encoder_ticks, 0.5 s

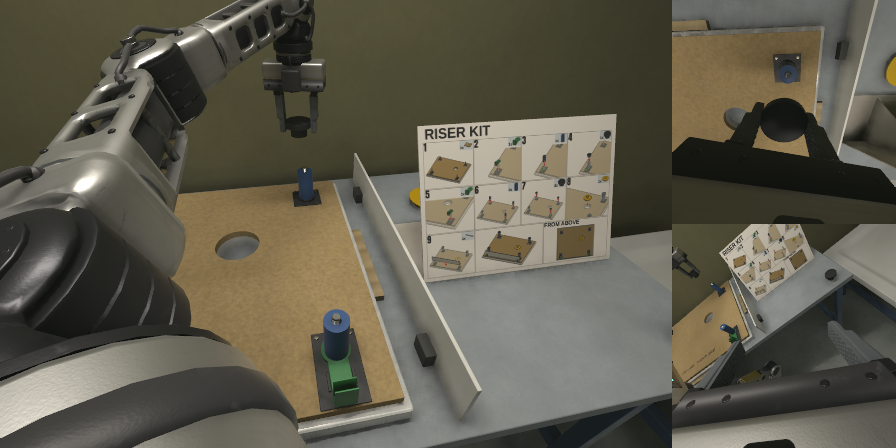R joints 92 108 -51 134 -45 66 0, 296 -258 1137, 52 62 -58, 63 -74 -22, 110. L joints 106 67 -91 49 -95 105 27, 439 595 1001, -1 0 -100, 71 -71 -1, 52. Torso joints 347. Base. Head 50 38. Camera 95 66 1233, 51 60 -62, 77 -64 0
3092,3278,1472,3571,1539,2802,2050,110,3257,2806,1010,2606,973,3241,2353,52,347,0,0,2048,2617,2481

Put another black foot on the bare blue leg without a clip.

3092,3278,1472,3571,1539,2801,2050,110,3164,2844,1007,2661,1007,3148,2376,42,347,0,0,2048,2616,2481
